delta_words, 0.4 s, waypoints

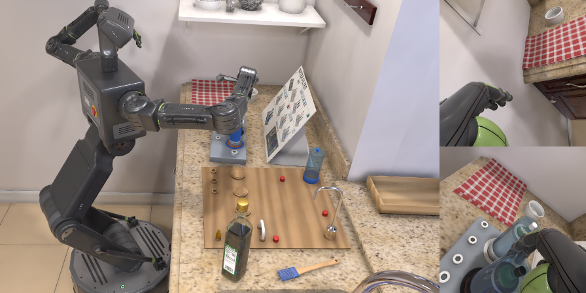R 135 866 1553, -1 100 -1, 2 1 100, 52, tips 15 14 124, 24 81 125, 6 80 125, -10 40 63, -21 39 57. L -388 772 1908, 1 100 0, -83 0 -55, 96, tips 15 12 123, 21 -106 124, 4 -106 125, -13 -107 122, -28 -104 102. Base. Camera 1022, 4 57 82, 100 -7 0

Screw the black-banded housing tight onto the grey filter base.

R up 1 cw 39 close 15t502520497i498487498m500488497r500500495l500500497 L away 1 tipaway 0 B499500500
